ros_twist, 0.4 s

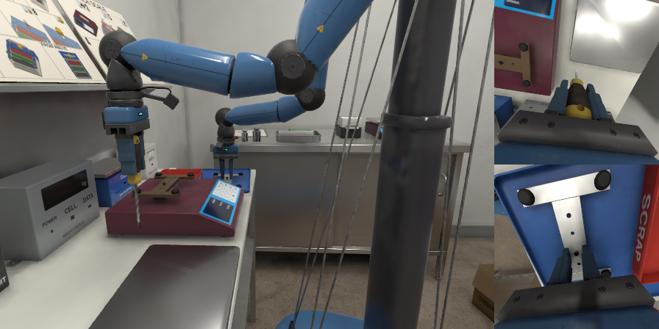R 351 -392 28, 0 0 -100, 98 -19 0, 22. L 592 98 205, 0 0 -100, 24 97 0, 32. Base. Camera 463 740 363, -16 -96 -25, -99 17 -1

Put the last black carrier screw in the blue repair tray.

right_twist: {linear: {x: 0.002, y: 0.002, z: 0.050}, angular: {x: 0.00, y: 0.00, z: 0.00}}
right_gripper: {position: 0.022}
left_twist: {linear: {x: 0.000, y: 0.000, z: 0.000}, angular: {x: 0.00, y: 0.00, z: 0.00}}
left_gripper: {position: 0.000}
cmd_vel: {linear: {x: 0.000, y: 0.000}, angular: {z: 0.000}}
